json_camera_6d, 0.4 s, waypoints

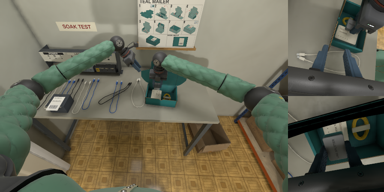R 92 -73 883, 0 66 75, 99 12 -11, 38. L -34 -189 863, 61 58 55, -5 71 -70, 34. Base. Head 10 48. Camera 735, 0 -66 -75
{"right": {"position": [0.092, -0.073, 0.883], "rotation": [0.163, -0.742, 0.651, 0.987, 0.121, -0.109], "gripper": 0.038}, "left": {"position": [-0.034, -0.189, 0.863], "rotation": [0.794, -0.399, -0.459, -0.047, 0.712, -0.700], "gripper": 0.034}, "base": [0.000, 0.000, 0.000], "head": [0.183, 0.833]}

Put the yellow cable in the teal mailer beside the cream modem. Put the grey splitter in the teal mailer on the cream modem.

{"right": {"position": [0.092, -0.073, 0.883], "rotation": [0.161, -0.736, 0.657, 0.987, 0.124, -0.104], "gripper": 0.030}, "left": {"position": [-0.032, -0.196, 0.879], "rotation": [0.756, -0.339, -0.561, -0.164, 0.731, -0.662], "gripper": 0.034}, "base": [0.000, 0.000, 0.001], "head": [0.182, 0.833]}
